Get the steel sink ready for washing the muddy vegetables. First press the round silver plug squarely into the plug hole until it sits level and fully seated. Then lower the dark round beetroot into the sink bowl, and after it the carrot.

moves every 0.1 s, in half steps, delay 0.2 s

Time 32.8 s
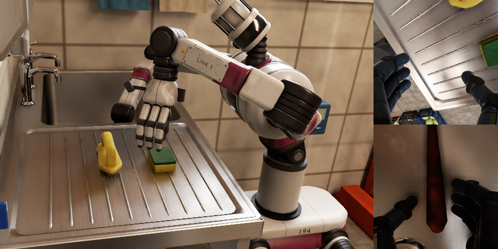C524 R450718622499600495468495405052t500462644i523532646m500532647r477532647e477622690 L489615487494598479527522594079t500550645i523453647m500453647r477453646e561580465

Rt500499501
Rt500501501
Rt500502501
Rt500503500
R500500500t500496500i500507500m500507500r500508500
R500478500t500486499i500516500m500516500r500516500e506496511
R500452500t500475498i500523500m500523500r500523500e509482519
R502422502t500474499i500527500m500523500r500523500e509464523
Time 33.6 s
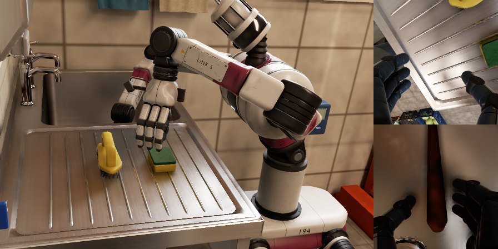C524 R450718622500600496468496405058t500459645i523535646m500535647r477535647e477621690 L488615487494598479527522594079t500550645i523453647m500453647r477453646e561580465

R504402501t500473500i500528500m500528500r500528500e512454525
R506392501t500485501i500517500m500518500r500518500e514452524
R507388503t500492501i500508500e515450520
R508388503t500496499i500504500m500505499r500505499e515452518
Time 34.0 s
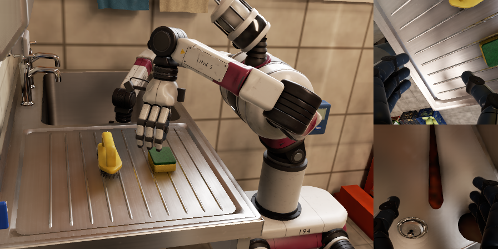C524 R450700623499600495468495405118t500430645i523567647m500566648r477566648e479615694 L488615487494598479527522594079t500550645i523453647m500453647r477453646e561580465

R506388501t500498499e514454514
R506390501t500498499e514456510
R507388503e516452510
R510388502e515454508
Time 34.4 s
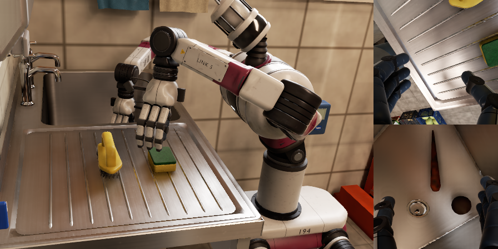C524 R452679623499600495469495405126t500426645i523574647m500573647r477573647e482605698 L489615487494598479527522594079t500550645i523453647m500453647r477453646e560580465

R510388502e512458502
R512388502e515458504
R517390506e514458498
R525394506e518456501
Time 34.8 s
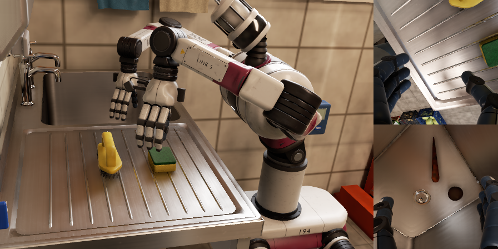C524 R454652624499600495468495405126t500424645i523574647m500574647r477574646e485596700 L488615487494598479527522594079t500550645i523453647m500453647r477453646e560580465

R531402507e519462505
R534424509e517472508
R532448509e513484508
R521472505
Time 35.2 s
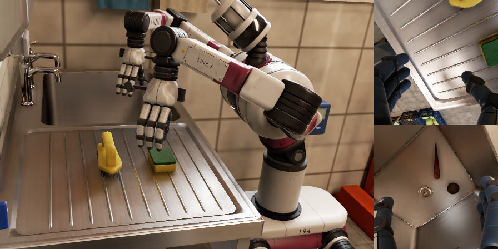C524 R460630625499600495468494405126t500424645i523574647m500574647r477574646e489587701 L489615487494598479527522594079t500550645i523453647m500453647r477453646e561580465

hold
hold
hold
hold
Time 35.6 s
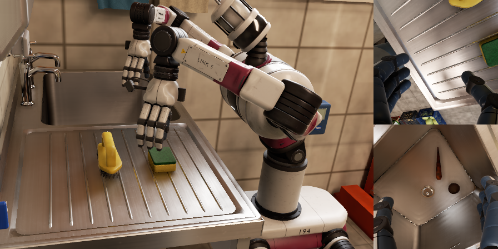C524 R464625626499600495468495405126t500424645i523574647m500574647r477574646e491584702 L489615487494598479527522594079t500550645i523453647m500453647r477453646e561580465

R502498500
hold
hold
hold
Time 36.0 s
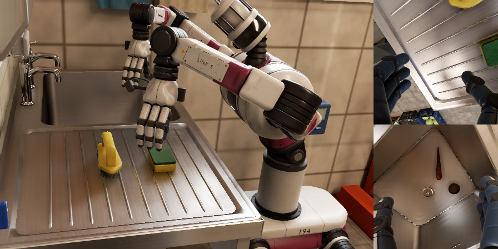C524 R464625626499600495468495405126t500424645i523574647m500574647r477574646e491584702 L489615487494598479527522594079t500550645i523453647m500453647r477453646e561580465

hold
hold
hold
hold
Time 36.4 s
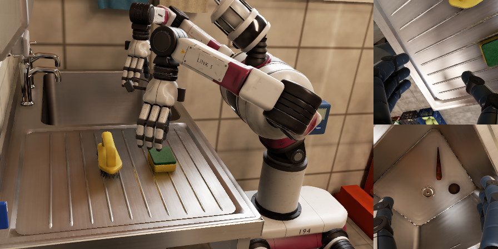C524 R464625626499600495468495405126t500424645i523574647m500574647r477574646e491584702 L489615487494598479527522594079t500550645i523453647m500453647r477453646e561580465

hold
hold
hold
hold
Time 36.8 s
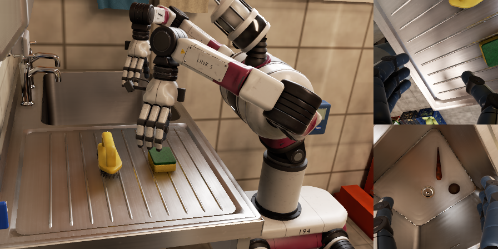C524 R464625626499600495468495405126t500424645i523574647m500574647r477574646e491584702 L489615487494598479527522594079t500550645i523453647m500453647r477453646e560580465

done
